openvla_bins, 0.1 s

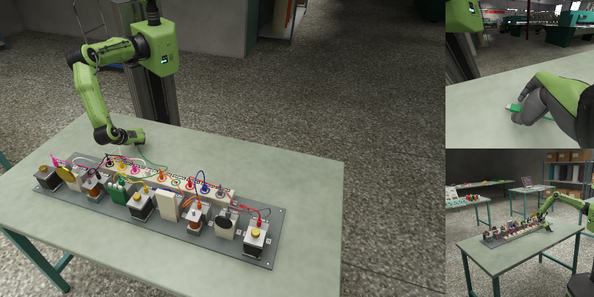R -390 -34 1220, -25 32 91, 88 -32 35, 17, tips 15 24 125, 15 69 125, 7 44 74, -10 40 66. Base. Camera 796, -1 -75 -66

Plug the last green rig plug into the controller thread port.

128 129 129 127 128 128 45 128 128 128 128 128 128 128 128 128 128 128 128 128 128 128
